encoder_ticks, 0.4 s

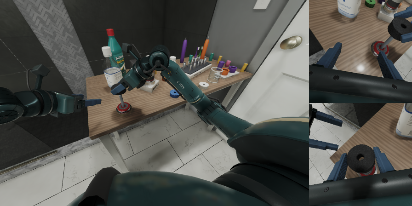R joints 53 26 -33 115 -115 82 4, 494 -32 138, 43 68 -60, 84 -54 -1, 56. L joints 63 50 -55 125 59 -60 -151, 492 87 113, 61 -56 -56, -67 -74 1, 80. Torso joints 247. Base. Head -23 42. Camera 107 -32 372, 69 -29 -67, -38 -92 0
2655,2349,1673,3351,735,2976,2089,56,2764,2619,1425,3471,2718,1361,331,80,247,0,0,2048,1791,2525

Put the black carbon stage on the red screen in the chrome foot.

2608,2352,1670,3359,710,2951,2068,46,2765,2619,1425,3471,2719,1361,331,80,247,0,0,2048,1791,2525
